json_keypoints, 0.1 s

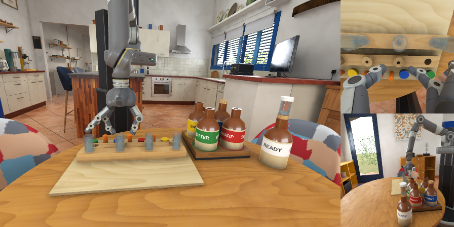R 409 -317 99, 0 1 -100, -70 -71 -1, 56, tips 0 -41 176, 30 125 157, 0 39 178, -30 123 159. Camera 936 -707 348, -58 77 -26, 79 61 5
{"arm": {"points": [408.2, -318.5, 218.7, 435.3, -290.3, 99.0, 381.7, -344.3, 98.3], "thumb": [0.0, -40.8, 175.9], "index": [30.3, 124.8, 156.5], "middle": [0.0, 38.6, 177.8], "ring": [-30.3, 122.8, 158.8]}}

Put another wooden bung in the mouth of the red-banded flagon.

{"arm": {"points": [406.2, -320.0, 217.2, 433.2, -292.3, 97.4, 379.5, -346.3, 97.1], "thumb": [0.0, -41.1, 175.4], "index": [30.3, 124.9, 156.5], "middle": [0.0, 38.6, 177.6], "ring": [-30.3, 124.9, 157.2]}}
